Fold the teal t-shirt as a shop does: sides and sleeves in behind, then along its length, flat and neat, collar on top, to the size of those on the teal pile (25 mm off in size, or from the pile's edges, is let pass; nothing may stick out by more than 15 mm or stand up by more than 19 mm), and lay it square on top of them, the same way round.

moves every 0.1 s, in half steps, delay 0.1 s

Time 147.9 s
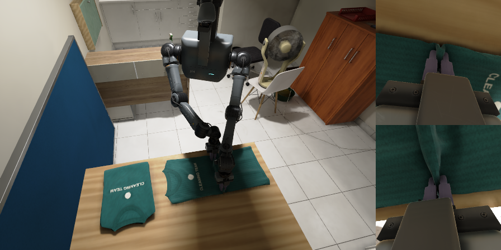C548 R543761408504597478402500482009e487696482 L552761356504597477402500481010e573702456

R499490504e500480500 L501488504e500480498
R501482504e500474500 L500480502e500472498
R500472502e500468500 L500472502e500468500
R500462500e500462500 L500464500e500460500
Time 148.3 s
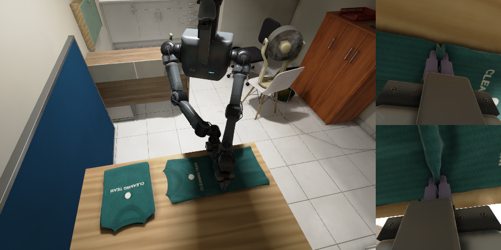C548 R543758408504598479402500482007e487692482 L552758357504597478402500481009e573699456

R500456498e500458500 L500458498e500456498
R500452500e500456498 L500452498e500456498
R500446500e502456498 L500446500e502458500
R500450500e500458500 L500450500e502458500
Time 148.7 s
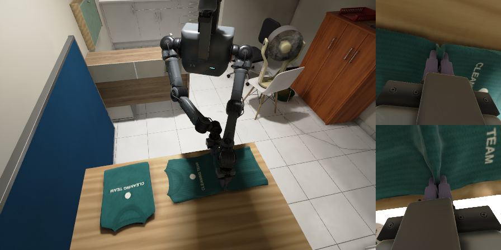C548 R543749408504598478402500482007e487683482 L552749357504597478402500481009e573690456

R500458500e500458500 L500458500e500458500
R500460500e500458500 L500458500e500458500
R500458500e500458500 L500458500e500458500
R500458500e500458500 L502458500e500458500
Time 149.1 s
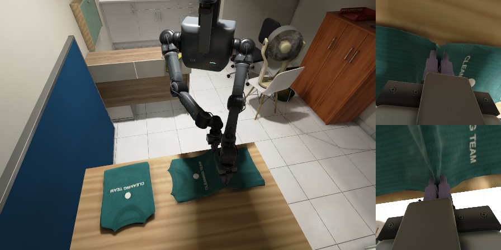C548 R542738408504598479402500482007e487674482 L552738357504597478402500481009e573680456

R500458500e500458500 L502460500e500458500
R500460500e500458500 L500462500e500458500
R500460500e500458500 L498460500e500458500
R500458500e500458500 L500456500e500458500
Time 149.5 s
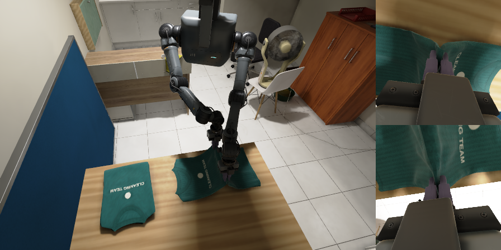C548 R542729408504598479402500482007e487664482 L552729357504597478402500481009e573671457

R500458500e500460500 L502458500e500458500
R500460500e500460500 L500460500e500458500
R500460500e500460500 L500458500e500458500
R500460500e500458500 L500458500e500458500
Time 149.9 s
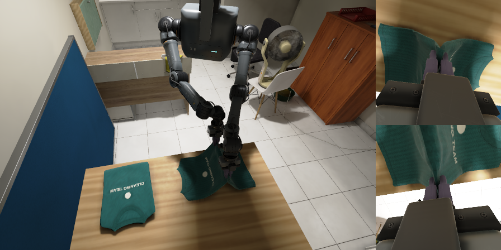C548 R543720408504598479402500482007e487655482 L552720357504597478402500481009e573662457

R500458500e500458500 L500458500e500458500
R500458498e500458500 L500460500e500458500
R500458498e500458500 L500458500e500458498
R500458500e500458500 L500460500e500458498
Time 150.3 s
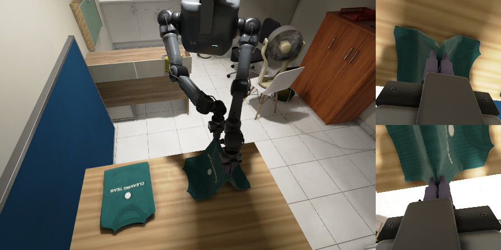C548 R542710408504598479402500482007e487646482 L552710357504597478402500481009e573652457

R500458500e500458500 L500458500e500458500
R500458500e500458500 L500456500e500458500
R500456500e500458500 L500456500e500458498
R500456500e500458500 L500458500e500458498
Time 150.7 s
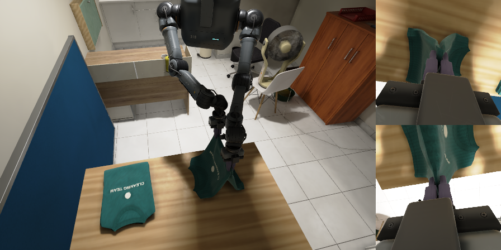C548 R542701408504598479402500482007e487636482 L552701357504597478402500481009e573643457

R500458500e500458500 L500458500e500458498
R500460500e500458500 L500460500e500458498
R500458500e500458500 L500458500e500458498
R500458500e500458500 L500456500e500458498
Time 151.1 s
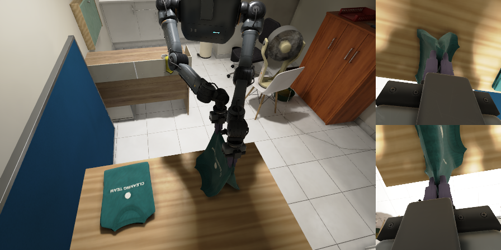C548 R542691408504598479402500482007e487627482 L552692357504597478402500481009e573634457

R500458500e500458500 L500458500e500458498
R500458500e500460500 L500460500e502458498
R500458500e500460500 L500460500e502458498
R502460500e500458500 L500458500e500458498
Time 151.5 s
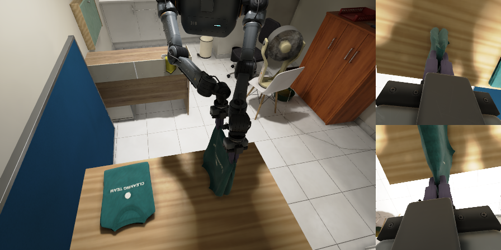C548 R542682408504598479402500482007e487617482 L552682357504597478402500481009e573624457

R500460500e500458500 L500460500e500458498
R500464500e500460500 L500464500e500458498
R500470500e500460500 L502470500e500458498
R500478500e500470500 L500476500e500466498
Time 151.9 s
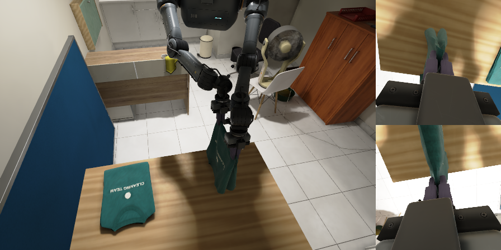C548 R542673408504598479402500482007e487608482 L552674357504597478402500481009e573615457

R500484498e500482500 L500484500e500480498
R498490500e500492500 L500490500e500492500
R500494500
hold
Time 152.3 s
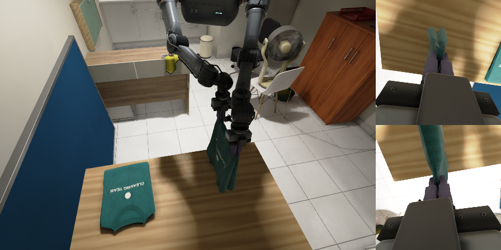C548 R542670408504598479402500482007e487603482 L552670357504597478402500481009e573610456

hold
hold
hold
hold
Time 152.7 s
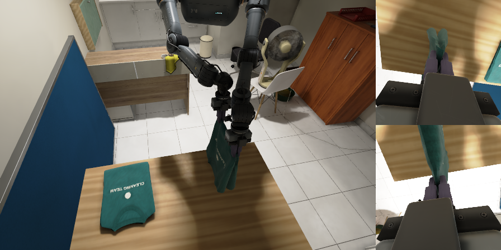C548 R542670408504598479402500482007e487603482 L552670357504597478402500481009e573610456

hold
hold
hold
hold
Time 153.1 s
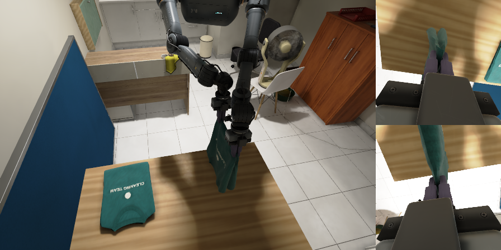C548 R542670408504598479402500482007e487603482 L552670357504597478402500481009e573610456

hold
hold
hold
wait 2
R496498501498498502500 L498498500
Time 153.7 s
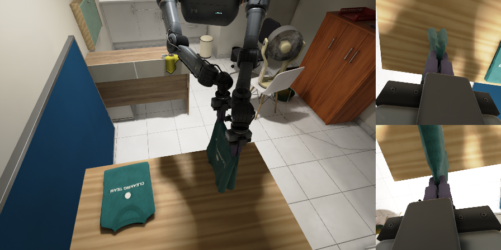C548 R542670408504598479402500482007e487603482 L552670357504597478402500481009e573610456

R494498499
R491498498 L496500501500498500500
R489498498498496500500 L494500499498496502500
R487498498498494502500 L494498499498496502500
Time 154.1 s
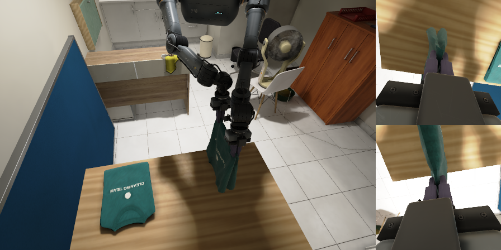C548 R541669408504597478402499481007e486604482 L551670357504597477402500480009e573610457

R485498499498496502500 L494498501498496502500
R481496498498496502500 L492496502498496502500
R477498499498494502500 L488496502498494502500
R475496497497492505500 L488496500498492502500
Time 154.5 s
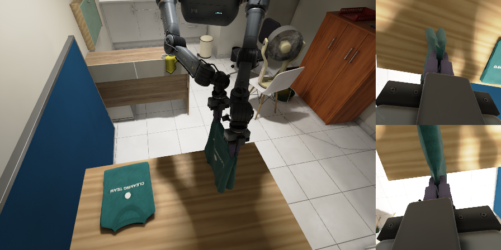C548 R537669408503597477403497477007e483605482 L550669358503597476403497477009e572610457

R473496497497492505500 L488496500496492503500
R469496496497490505500 L486496501497490505500
R464496495497490505500 L482496502497488505500
R460494494497488505500 L482494502495488505500
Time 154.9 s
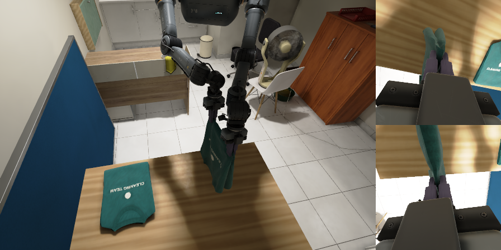C548 R531668407501597474405493470007e479606483 L546668358502597475405494470009e571611458

R460494496495488507500 L480496504495488507500
R456496495495488507500 L480496504495488507500
R456496493495486507500 L480494502495486505500
R454494493495486507500 L478494502495486505500
